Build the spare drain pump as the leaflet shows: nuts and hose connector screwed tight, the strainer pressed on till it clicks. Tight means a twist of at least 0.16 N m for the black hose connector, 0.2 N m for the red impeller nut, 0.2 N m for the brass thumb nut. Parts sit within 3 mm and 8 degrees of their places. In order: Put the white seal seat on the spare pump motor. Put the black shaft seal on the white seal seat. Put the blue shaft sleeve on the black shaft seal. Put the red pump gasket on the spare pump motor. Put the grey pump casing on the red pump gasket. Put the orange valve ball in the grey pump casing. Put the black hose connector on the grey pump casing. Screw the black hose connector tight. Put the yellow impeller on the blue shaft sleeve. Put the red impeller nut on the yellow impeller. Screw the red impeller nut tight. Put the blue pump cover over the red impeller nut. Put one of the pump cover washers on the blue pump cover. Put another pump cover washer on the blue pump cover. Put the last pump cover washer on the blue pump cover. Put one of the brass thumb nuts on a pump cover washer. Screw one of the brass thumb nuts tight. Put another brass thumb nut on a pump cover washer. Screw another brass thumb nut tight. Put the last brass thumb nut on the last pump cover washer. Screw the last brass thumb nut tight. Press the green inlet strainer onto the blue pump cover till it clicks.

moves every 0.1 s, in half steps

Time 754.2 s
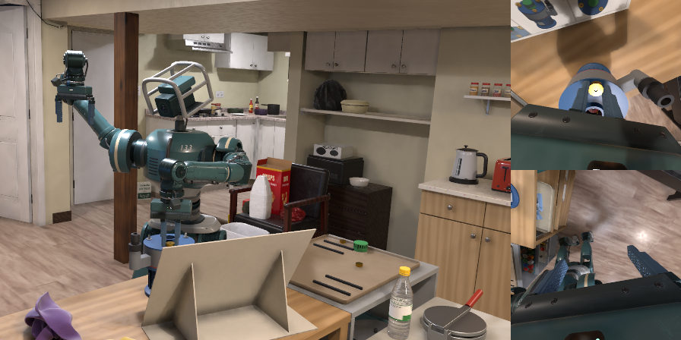C511 R344552702500600499402500521110e318528766 L447625598500600500400500503025e490580659

L500500500500606500500
L500500500498610500500
L500500500498610500500
L500500500498608500500
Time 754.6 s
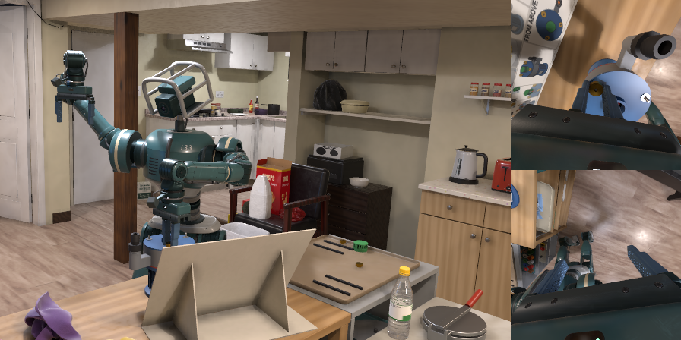C511 R344552702500600499402500521110e318528766 L447625598499600500432499573025e489579659

L500500500499608498500
L500500500499610498500
L500500500498610500500
L500500500500610500500
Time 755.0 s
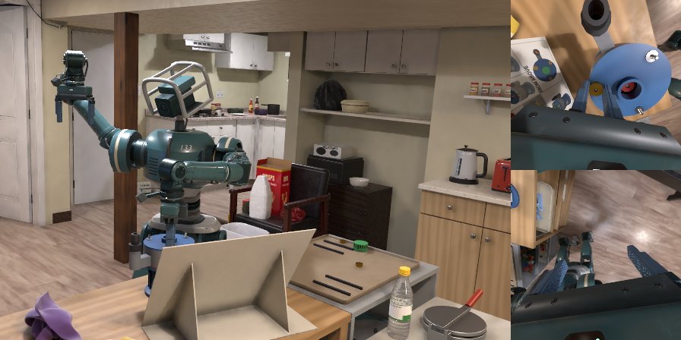C511 R344552702500600499402500521110e318528766 L447625598500600500506500600025e489579659

L500500500498610500500
L500500500498610500500
L500500500500608500500
L500500500500608500500
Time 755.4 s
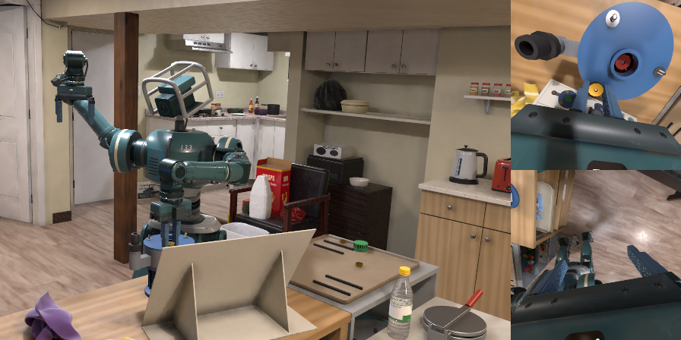C511 R344552702500600499402500521110e318528766 L447625598500600500576500565025e489579659

L500500500498610500500
L500500500498610500500
L500500500500608500500
L500500500500600498500
